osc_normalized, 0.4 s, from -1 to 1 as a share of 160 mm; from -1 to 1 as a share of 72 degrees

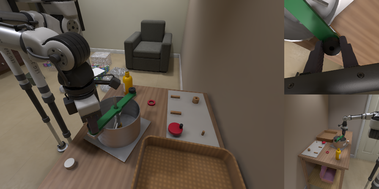R 636 -260 151, 0 1 -100, 89 -45 -1, 29. Base. Camera 901 -421 463, -40 70 -59, 87 50 0

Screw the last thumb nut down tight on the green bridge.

[-0.001, 0.000, -0.002, -0.007, 0.000, -0.241, 0.21, 0.000, 0.000, 0.000]
